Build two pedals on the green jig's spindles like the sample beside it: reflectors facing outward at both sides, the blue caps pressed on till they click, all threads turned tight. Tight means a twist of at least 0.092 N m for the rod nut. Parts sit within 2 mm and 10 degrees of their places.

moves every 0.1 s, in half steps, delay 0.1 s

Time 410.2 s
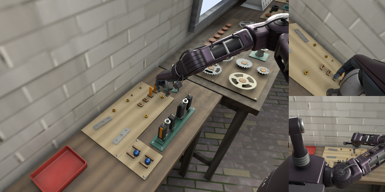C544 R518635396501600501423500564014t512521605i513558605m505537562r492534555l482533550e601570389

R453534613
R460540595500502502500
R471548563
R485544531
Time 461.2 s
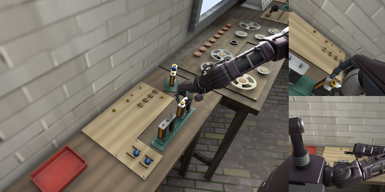C544 R539641386500600500433500574005t505527605i523552606m505538557r491535550l482534546e617577387

Rt507510499i495489498l500500501
Rt508510498i494489497m500500501
Rt509506499i496493498
hold
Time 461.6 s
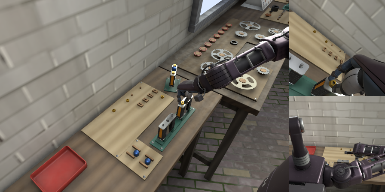C544 R539641386500600500433500574000t505533605i522546606m505538558r491535551l482534547e617577387

Rt509506498i496493497
Rt509507498
Rt509508497i495492496m500500501r500500501
hold
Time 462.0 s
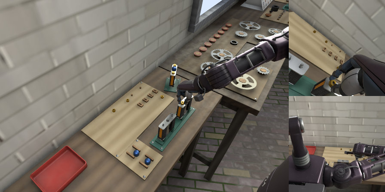C544 R538641386500600500432500574000t507531605i520548607m505538558r491535551l482534547e617577387

Rt508510496i496490496
Rt507511496
hold
Rt503499500i499502500
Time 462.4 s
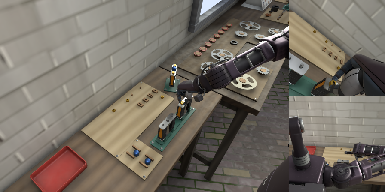C544 R538641386500600500432500574002t513529605i513550606m505538559r492535552l482534547e617577387

Rt502496500i499505500
Rt501496500i500504500
Rt496497500i504502500
Rt491500500i509499500
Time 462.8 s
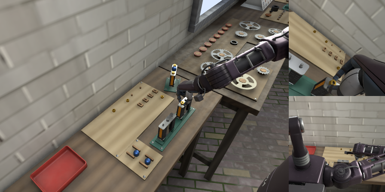C544 R539641386500600500433500574008t515526605i513554606m505538559r492535552l482534547e617577387

Rt488504500i511496500
Rt491506500i508495500
Rt498508499i502493499
Rt505510499i496491498
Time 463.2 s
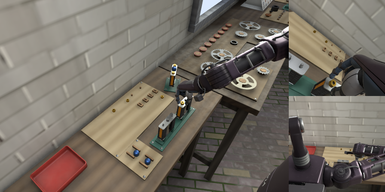C544 R539641386500600500433500574002t503529605i524550607m505538559r492535552l482534547e617577387

Rt508510498i494489497
Rt509506499i496493498
hold
Rt509506498i497493497
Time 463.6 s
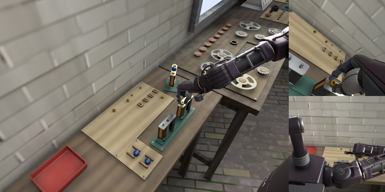C544 R538641385500600500433500574000t505533605i521546606m505538559r492535552l482534547e617577387

Ri496493497
Rt509507497i495492497
Rt509508497
Ri497491497
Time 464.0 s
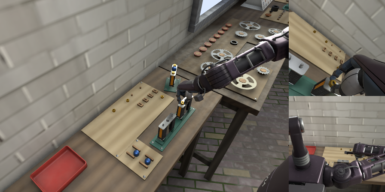C544 R538641386500600500432500574000t508531605i519548606m505538559r492535552l482534547e617577387

Rt508510496i498490496
hold
Rt504500500i498501500
Rt503497500i499504500
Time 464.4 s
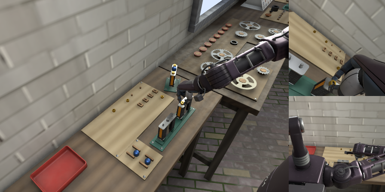C544 R538641386500600500432500574002t513529605i514550606m505538559r492535552l482534547e617577387

Rt502496500i499504500
Rt498497500i502503500
Rt492499500i506501500
Rt488503500i510497500
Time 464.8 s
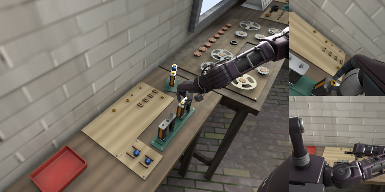C544 R539641386500600500433500574008t515525605i513554606m505538559r492535552l482534547e617577387

Rt489505500i510495500
Rt495507499i505494499
Rt502509499i498492498
R500500498t508510498i495489497
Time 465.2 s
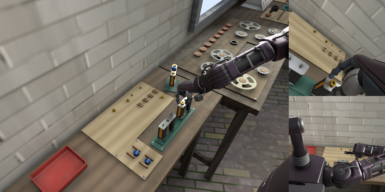C544 R539641386500600500433500574000t503531604i524548606m505538559r492535552l482534547e617577387

Rt510506499i495492498
hold
Ri496493498
Rt508507498i496493497
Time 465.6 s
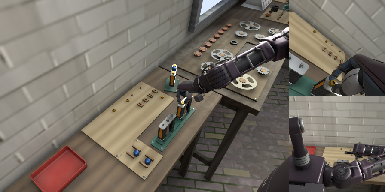C544 R539641386500600500432500574000t506532604i521547606m505538559r492535552l482534547e617577387

Rt508507498i496492497
Rt509508497i496492496
Rt509509497
Ri497490497
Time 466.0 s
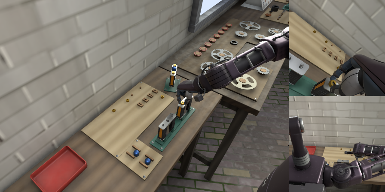C544 R538641386500600500432500574001t509530605i518549607m505538559r492535552l482534547e617577387

hold
Rt504500500i498500500
Rt503498500i499502500
Rt503496500i499504500
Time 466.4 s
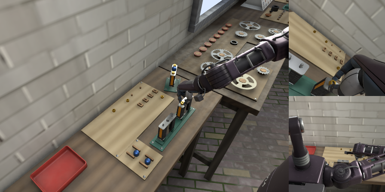C544 R539641386500600500432500574004t514528605i513551607m505538559r492535552l482534547e617577387

Rt500496499i500503499
Rt495498499i505502499
Rt489501500i509499500
Rt488505500i511496500
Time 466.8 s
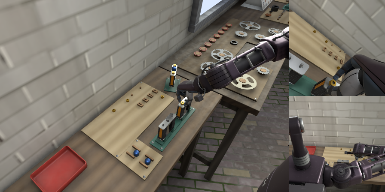C544 R539641386500600500433500574008t513525604i516554606m505538559r492535552l482534547e617577387

Rt492506500i507494500
Rt500508499i501492499
Rt506510499i495490498
Rt508510498i494489497
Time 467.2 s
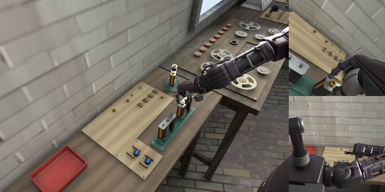C544 R539641386500600500433500574000t503531604i524548606m505538559r492535552l482534547e617577387

Rt509506499i496493498
hold
Ri496493497
Rt509507498
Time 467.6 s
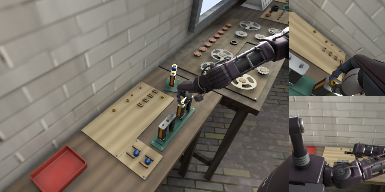C544 R539641386500600500432500574000t506532605i521547606m505538559r492535552l482534547e617577387

Ri496492496
Rt509509497i496491497
hold
Rt508510496i497490497
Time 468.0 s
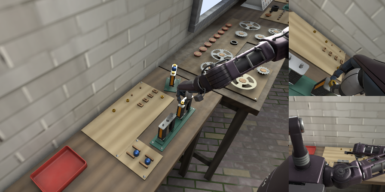C544 R538641386500600500432500574001t510530605i516550607m505538559r492535552l482534547e617577387

hold
Rt503499499i498501499
Rt502496500i499504500
Rt501496500
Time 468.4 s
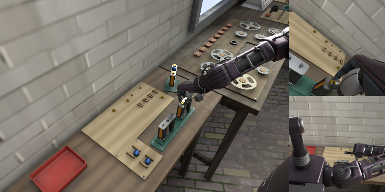C544 R539641386500600500432500574003t514529605i513550607m505538559r492535552l482534547e617577387

Rt497497500i503503500
Rt492500500i508500500
Rt488503500i511497500
Rt489505500i509495500
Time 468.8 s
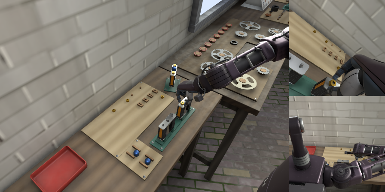C544 R539641386500600500433500574008t512525605i516554607m505538559r492535552l482534547e617577387

Rt496507499i503493499
Rt504509499i497491498
Rt509511498i495489497
Rt509506499i495492498
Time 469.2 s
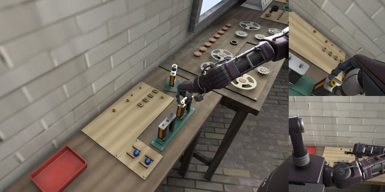C544 R539641386500600500433500574000t504532604i523547606m505538559r492535552l482534547e617577387

Ri496493498
Rt508506499
Rt509507498i497492497
Ri496492497
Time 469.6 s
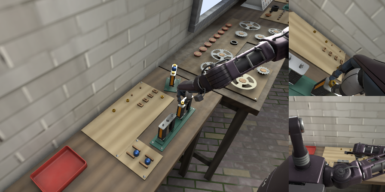C544 R538641386500600500432500574000t507532605i520547607m505538559r492535552l482534547e617577387

Rt509508497
Rt509509497i496491496
Ri497490496
Rt507511496
